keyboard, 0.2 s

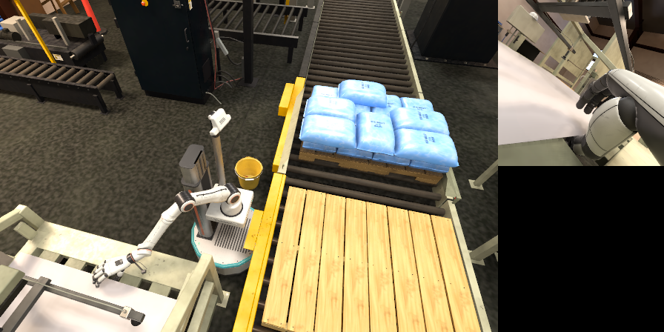R -878 1645 492, -60 71 -38, -60 -71 -37, 60, tips 22 26 177, 30 107 178, 6 108 178, -18 108 173, -39 111 155. Camera 2328, -1 76 65, 100 1 0

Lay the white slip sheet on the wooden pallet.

> a2 r8 s6
